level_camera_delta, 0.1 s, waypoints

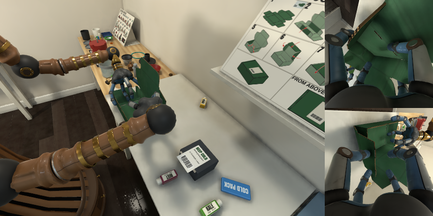R -53 489 485, -21 64 74, 40 -63 66, 76, tips 0 -48 179, 47 0 179, 0 47 179, -47 0 179. L -174 602 703, 39 66 -65, -37 75 55, 74, tips 0 46 176, 92 -1 179, 0 -48 179, -84 5 180. Base. Camera 651, 2 70 72, 100 -3 0

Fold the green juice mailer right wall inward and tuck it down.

R527508456482490504499t500501500i500500500m500500500r500500500 L500509494497500499520t500521505i496499501m500500500r507500501 B500500500
